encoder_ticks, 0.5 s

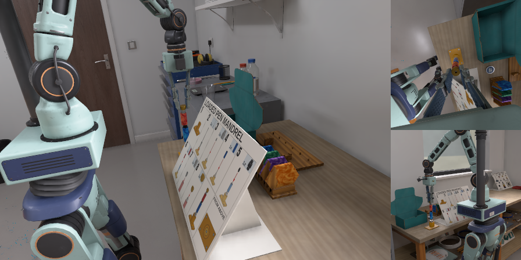R joints -22 15 4 122 -1 44 116, 381 170 229, -1 0 -100, 100 2 -1, 23. Torso joints 442. Base. Camera 237 -737 501, 18 90 -39, 97 -23 -9
1799,2213,2095,3431,2037,2552,3363,23,442,0,0,2048

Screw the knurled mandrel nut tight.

1796,2212,2092,3432,2038,2550,3385,60,442,0,0,2048
